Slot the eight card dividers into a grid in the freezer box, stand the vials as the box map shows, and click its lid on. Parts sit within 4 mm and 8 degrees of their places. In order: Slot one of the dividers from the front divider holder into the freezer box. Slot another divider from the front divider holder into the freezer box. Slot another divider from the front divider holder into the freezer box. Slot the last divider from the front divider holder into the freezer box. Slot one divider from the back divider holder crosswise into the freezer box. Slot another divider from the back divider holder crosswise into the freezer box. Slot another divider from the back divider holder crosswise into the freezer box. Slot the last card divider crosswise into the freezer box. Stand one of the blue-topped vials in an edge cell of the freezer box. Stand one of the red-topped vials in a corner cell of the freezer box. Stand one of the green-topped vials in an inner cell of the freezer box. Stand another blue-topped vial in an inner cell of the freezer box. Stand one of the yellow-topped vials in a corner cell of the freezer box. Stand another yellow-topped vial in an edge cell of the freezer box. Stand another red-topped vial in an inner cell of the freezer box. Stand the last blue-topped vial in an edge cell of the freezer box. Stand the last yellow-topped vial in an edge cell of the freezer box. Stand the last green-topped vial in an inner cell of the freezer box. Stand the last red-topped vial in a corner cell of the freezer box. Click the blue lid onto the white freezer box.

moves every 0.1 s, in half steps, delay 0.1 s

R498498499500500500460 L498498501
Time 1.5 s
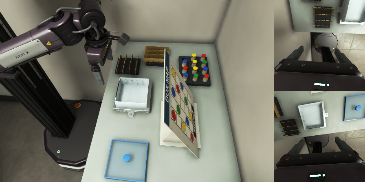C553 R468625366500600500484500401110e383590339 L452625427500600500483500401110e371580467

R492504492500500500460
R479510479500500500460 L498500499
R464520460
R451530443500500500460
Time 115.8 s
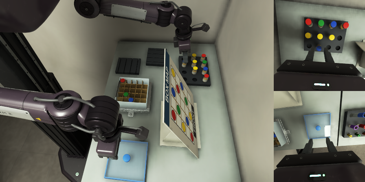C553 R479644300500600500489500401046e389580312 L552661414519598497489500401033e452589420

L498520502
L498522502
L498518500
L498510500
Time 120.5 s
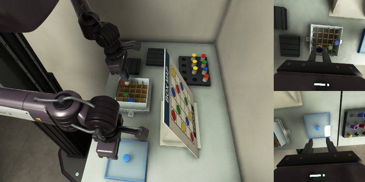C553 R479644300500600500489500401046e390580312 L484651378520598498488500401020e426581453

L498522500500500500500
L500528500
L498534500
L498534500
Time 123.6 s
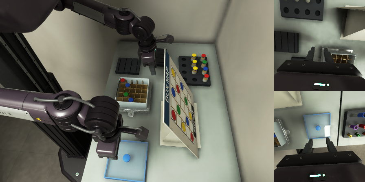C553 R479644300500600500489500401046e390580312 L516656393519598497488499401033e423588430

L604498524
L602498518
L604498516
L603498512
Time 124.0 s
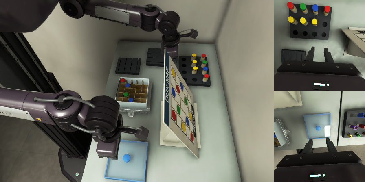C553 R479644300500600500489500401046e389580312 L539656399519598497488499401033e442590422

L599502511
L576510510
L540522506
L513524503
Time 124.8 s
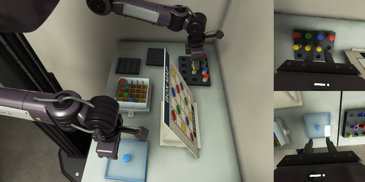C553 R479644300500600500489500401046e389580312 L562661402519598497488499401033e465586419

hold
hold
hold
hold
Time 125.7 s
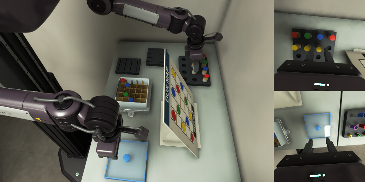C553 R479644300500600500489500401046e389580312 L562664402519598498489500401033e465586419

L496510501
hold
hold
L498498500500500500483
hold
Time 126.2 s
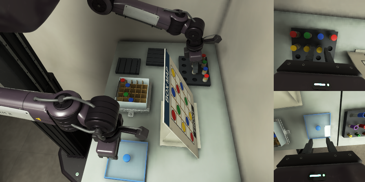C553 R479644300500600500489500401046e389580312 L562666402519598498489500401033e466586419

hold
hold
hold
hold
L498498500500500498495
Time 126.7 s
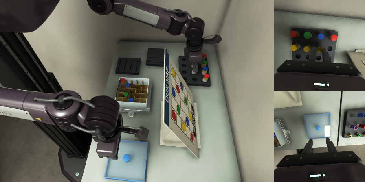C553 R479644300500600500489500401046e389580312 L562666402519598498489500401020e466586419

hold
L498498500500500500500
hold
hold
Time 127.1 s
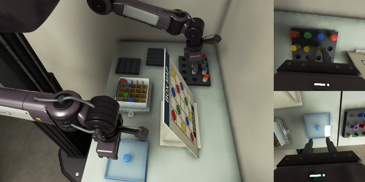C553 R479644300500600500489500401046e389580312 L562666402520598498489500401020e466586419

L498480498
L498458498
L496438501
L490428500
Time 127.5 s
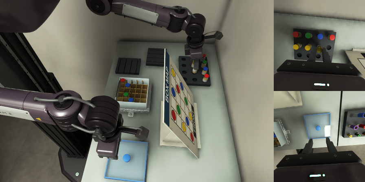C553 R479644300500600500489500401046e389580312 L562660402520598498489500401020e464586419

L457444499
L424468500
L404488501
L398496500
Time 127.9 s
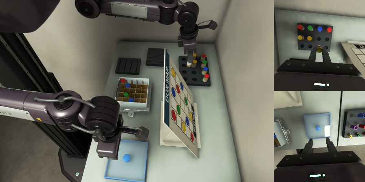C553 R479644300500600500489500401046e389580312 L551650402520598498489500401020e453589420

L395500496
L398502492
L403502478
L406502463
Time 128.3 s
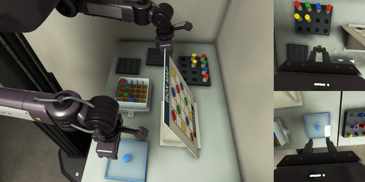C553 R479644300500600500489500401046e389580312 L528650401520598498489500401020e432590425

L417502447
L429500430
L445500418
L456502409
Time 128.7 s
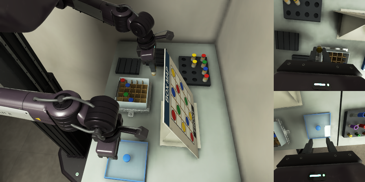C553 R479644300500600500489500401046e389580312 L511650387520598498489500401020e423587435

L463500406
L465500405
L467500415
L472500430
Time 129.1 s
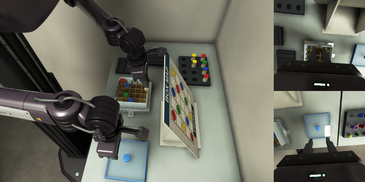C553 R479644300500600500489500401046e390580312 L503650367520598498489501401020e435588438

L481498451
L490498472
L494500489
hold
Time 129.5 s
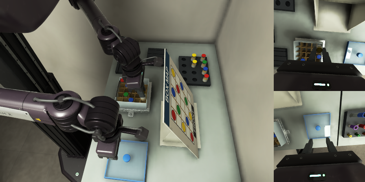C553 R479644300500600500489500401046e389580312 L500650357520598498489500401020e441589434

L498498500
hold
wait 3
L500508502
L500516502
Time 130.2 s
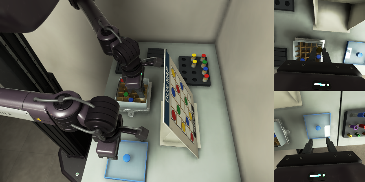C553 R479644300500600500489500401046e389580312 L500650357520598498489500401020e441589434

L498518502
L498518500
L498522500
L498526500
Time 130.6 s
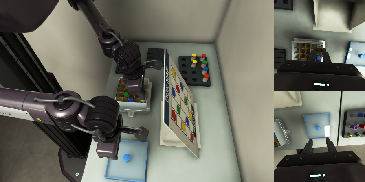C553 R479644300500600500489500401046e389580312 L500654357520598498489500401020e441589433

L498528500
L497526503
L498516502
hold
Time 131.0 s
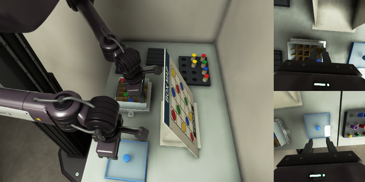C553 R479644300500600500489500401046e389580312 L500660357520598498489500401020e440589432

L498500500
hold
L498500500500500500510
L498500500500500500506
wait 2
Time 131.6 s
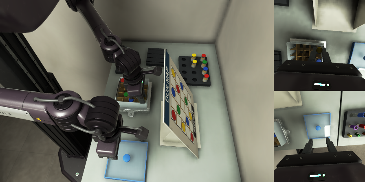C553 R479644300500600500489500401046e389580312 L500661358520598498489500401020e440589432

hold
hold
L498496498
L498476498
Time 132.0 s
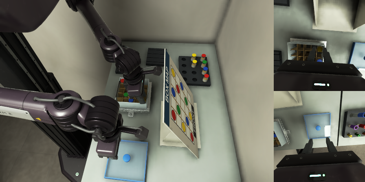C553 R479644300500600500489500401046e389580312 L500661358520598498489500401025e440589432

L500454500
L505442513500504500500
L510442528500506500500
L523462556500512500500
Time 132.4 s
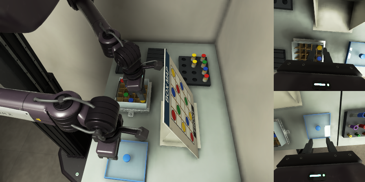C553 R479644300500600500489500401046e389580312 L501653358520598498487500401026e440589434

L535486584500518500507
L540496598500520500500
L542498599500520500500
L550500596500520498500
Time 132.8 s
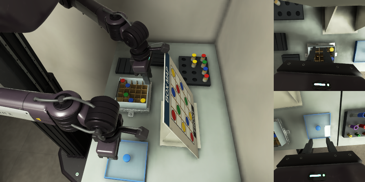C553 R479644300500600500489500401046e389580312 L508648375519598495476500403026e428588436

L559500591502522498500
L567500583502522500500
L576498575500522500500
L586498563500522500500
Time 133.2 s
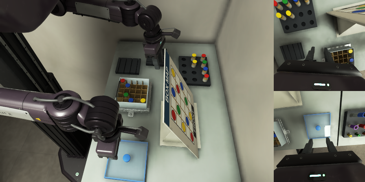C553 R479644300500600500489500401046e390580312 L520648395518598492460500409033e424589423

L591498552502522500500
L597498542502520500500
L600498535500520500500
L601502531500520498500
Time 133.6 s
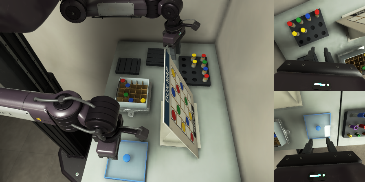C553 R479644300500600500489500401046e389580312 L541648406516598489445500417033e443590415

L594510528502520498500
L570532521502514500500
L542552515500508500500
L516552509
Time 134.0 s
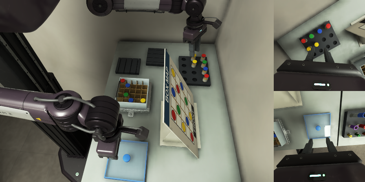C553 R479644300500600500489500401046e389580312 L561652412514598487433499426033e465586419

L501538504
L496520499502498498500
hold
hold
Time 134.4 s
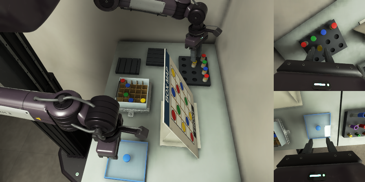C553 R479644301500600500489500401046e389580312 L564661413514598486432500426033e469584422

hold
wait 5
L498498498
hold
L498498498
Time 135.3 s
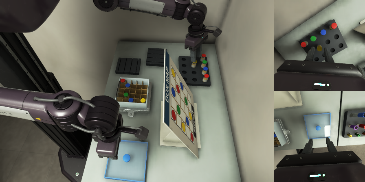C553 R479644300500600500489500401046e389580312 L563661413515598487433500426033e469584422

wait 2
L496510499
L496522499
L496524501
L498518500
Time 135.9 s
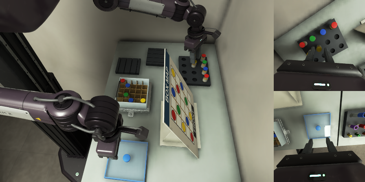C553 R479644300500600500489500401046e389580312 L563663413514598487433500426033e469584422

L496510501
hold
hold
L498496498500500500483
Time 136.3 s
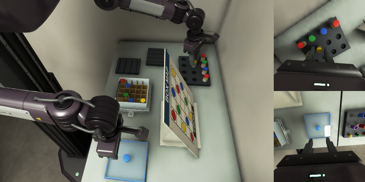C553 R479644300500600500489500401046e389580312 L563666413515598487433500426033e470584423

hold
hold
hold
hold
hold
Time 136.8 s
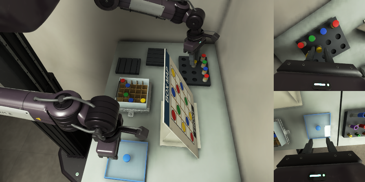C553 R479644300500600500489500401046e389580312 L563666413514598487433500426024e470584423

hold
hold
L498498500500500500495
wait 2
L498478500
L498454500
L493432495
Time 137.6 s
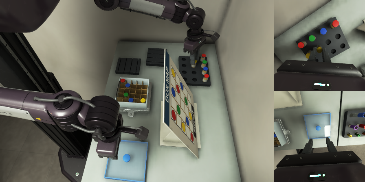C553 R479644300500600500489500401046e389580312 L563664413515598487433500426020e469584423

L482422492500498500500
L448446477500490500500
L414478462500482500500
L398494453500480500500
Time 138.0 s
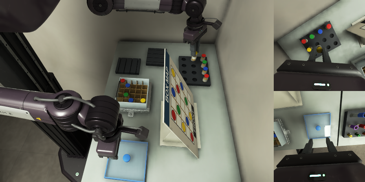C553 R479644300500600500489500401046e389580312 L558650411515598487435500424020e461587418

L395498451498480500500
L398500453498478500500
L399502452500478500500
L400502454500480502500
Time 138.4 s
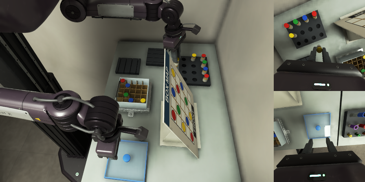C553 R478644300500600500489500401046e389580312 L536650400518598490448500414020e437590417

L400502456500480502500
L400502456500480500500
L398502455498480500500
L398500453498480500500
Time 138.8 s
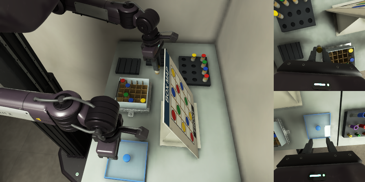C553 R479644300500600500489500401046e389580312 L514650390519598493463501407020e421587429

L399500452500480500500
L399500452500480500500
L402500456498480500500
L414502464498484502500
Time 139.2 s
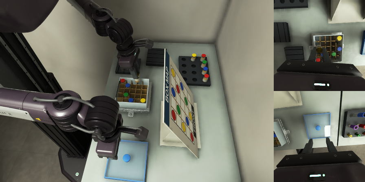C553 R479644300500600500489500401046e390580312 L492650380520598496478500403020e422582449

L434500471500488502500
L457500481500492500500
L477500491
L489500496
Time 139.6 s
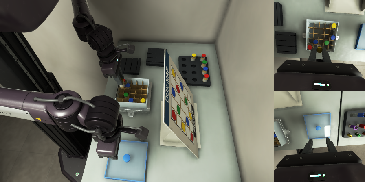C553 R479644300500600500489500401046e390580312 L478650374520598497488500401020e434581456

hold
hold
hold
hold
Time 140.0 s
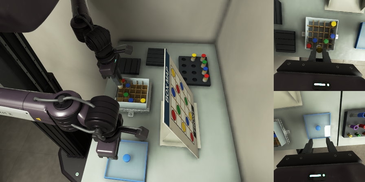C553 R479644300500600500489500401046e390580312 L476651373520598497488500401020e435581456

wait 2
L499508496
L500516492502498502500
L501520494
L499522496
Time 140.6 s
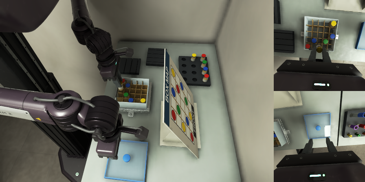C553 R479644300500600500489500401046e390580312 L477653372519598498489501401020e435582454

L498528500
L498534502
L496536501
L498532500
